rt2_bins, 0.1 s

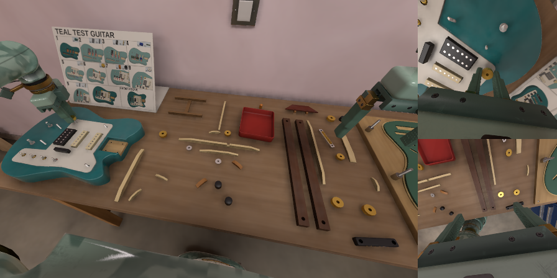R 393 -265 1120, 0 0 -100, 0 -100 0, 110. L 481 588 940, 0 -1 -100, 91 42 0, 24. Base. Head 10 52. Camera 143 13 1360, 61 11 -79, 17 -98 0

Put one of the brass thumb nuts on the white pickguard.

0 128 128 128 128 128 128 0 128 127 126 128 128 128 254 128 128 128 128 128
